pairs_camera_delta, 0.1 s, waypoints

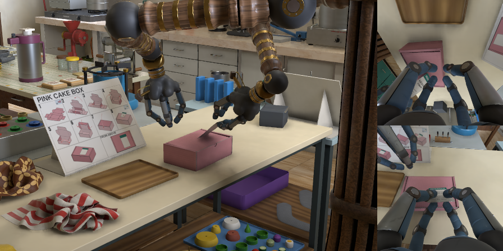R 123 -25 2042, -60 43 67, 79 43 44, 28, tips 0 -24 179, 24 0 179, 0 24 178, -23 0 179. L -71 -19 2040, 23 89 40, -97 23 5, 28, tips 0 24 179, 23 0 179, 0 -24 179, -24 0 179. Base. Camera 734, 0 -96 -29

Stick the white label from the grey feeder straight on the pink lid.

R: position x=+9 y=+17 z=+3 rotation rx=-0.8 ry=+0.1 rz=+0.1 grip=+1 thumb thumb_x=+0 thumb_y=+0 thumb_z=-1 index index_x=+0 index_y=+0 index_z=+0 middle middle_x=+0 middle_y=+0 middle_z=+0 ring ring_x=-1 ring_y=+0 ring_z=+0 | L: position x=+1 y=+0 z=+0 grip=+1 thumb thumb_x=+0 thumb_y=+0 thumb_z=+0 index index_x=+0 index_y=+0 index_z=+0 middle middle_x=+0 middle_y=+0 middle_z=+0 ring ring_x=+0 ring_y=+0 ring_z=+0 | base forward=+0 left=+0 turn_left=+0.0
